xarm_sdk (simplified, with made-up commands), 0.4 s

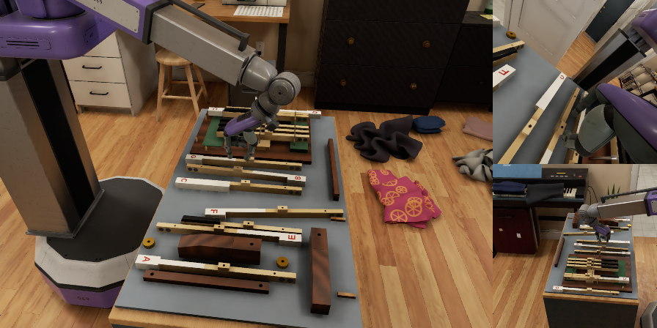R 582 -203 82, 0 0 -100, -100 5 0, 13, tips 15 25 122, 15 70 123, 7 36 86, -9 32 78, -18 32 71. Base. Camera 697 -987 663, -9 79 -61, 99 12 0
arm.set_servo_cartesian([581.9, -203.1, 82.4, -179.9, 0.0, -93.0])
arm.set_gripper_position(120)
arm.move_thumb(14.8, 25.0, 121.6)
arm.move_index(15.0, 70.3, 122.9)
arm.move_middle(6.6, 35.9, 86.4)
arm.move_ring(-8.6, 31.7, 78.3)
arm.move_little(-18.4, 32.0, 70.5)
base.move(0.0, 0.0, 0.0)

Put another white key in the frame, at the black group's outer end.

arm.set_servo_cartesian([581.6, -203.1, 75.6, -179.8, 0.1, -92.9])
arm.set_gripper_position(119)
arm.move_thumb(14.9, 24.8, 121.7)
arm.move_index(14.5, 69.7, 122.9)
arm.move_middle(6.6, 35.7, 86.4)
arm.move_ring(-8.6, 31.7, 77.9)
arm.move_little(-18.1, 32.1, 70.9)
base.move(0.0, 0.1, 0.0)
